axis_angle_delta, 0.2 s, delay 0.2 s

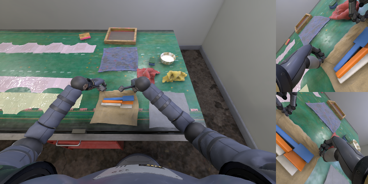R 551 18 897, 0 -1 -100, 97 25 0, 0, tips 18 50 120, 23 63 125, 6 57 124, -10 43 56, -22 42 51. L 555 235 896, 0 0 -100, -97 26 0, 0, tips 15 -54 120, 25 -59 125, 6 -60 123, -10 -43 56, -22 -42 51. Base. Head 0 55. Camera 122 0 1504, 57 0 -82, 0 -100 0

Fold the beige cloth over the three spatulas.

right position: -0.7 -0.2 0.9; rotation: 0.26 -0.95 0.16 3.3; thumb: 0.0 0.9 -0.4; index: -0.1 -0.6 -0.2; middle: 0.0 -0.7 -0.3; ring: 0.0 0.0 0.0; little: 0.0 0.0 0.0
left position: -0.7 0.2 0.9; rotation: -0.19 -0.98 -0.01 2.7; thumb: 0.2 -0.9 -0.5; index: -0.2 1.0 -0.4; middle: 0.0 0.4 -0.2; ring: 0.0 0.0 0.0; little: 0.0 0.0 0.0
base: 0.0 0.0 0.0
